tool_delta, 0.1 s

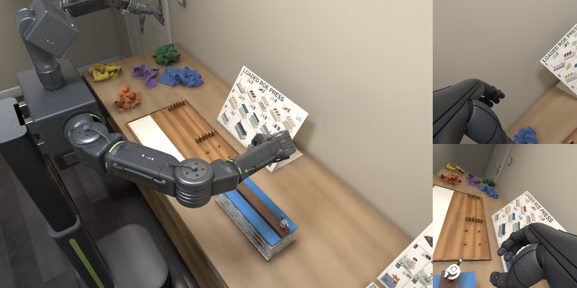R 134 814 757, -25 96 9, 1 -9 100, 24, tips 13 21 104, 20 58 106, 5 58 105, -8 33 55, -18 33 50. L -270 629 1316, 18 98 9, -87 20 -46, 81, tips 13 10 103, 18 -89 104, 3 -90 105, -11 -90 102, -24 -88 86. Base. Camera 1082, 0 71 70, 100 0 0

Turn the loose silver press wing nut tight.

R529501528508487461499t500500500m500500500r500500500l500500500 L500500500 B500500500
